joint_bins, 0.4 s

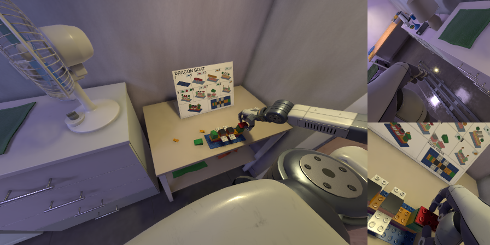R joints 81 115 -106 121 57 -35 38, 343 -539 86, 0 0 -100, 96 -27 0, 16, tips 16 25 106, 18 67 108, 6 45 63, -10 43 56, -22 42 51. L joints -4 143 56 115 124 -115 112, 322 243 522, -5 4 -100, -45 -89 -2, 96, tips 15 12 123, 21 -106 124, 4 -106 125, -13 -107 122, -28 -104 102. Torso joints 631. Base. Head -29 48. Camera 118 -38 601, 58 -33 -74, -49 -87 0

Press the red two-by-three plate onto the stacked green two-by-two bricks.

128 126 129 126 129 128 127 2 128 128 128 128 128 128 128 128 128 128 128 128 128 128 128 128 128 128 128 128 128 128 255 128 128 128 128 128 128 128 128 128 128 128 128 128 128 128 128 128 128 128 128 128
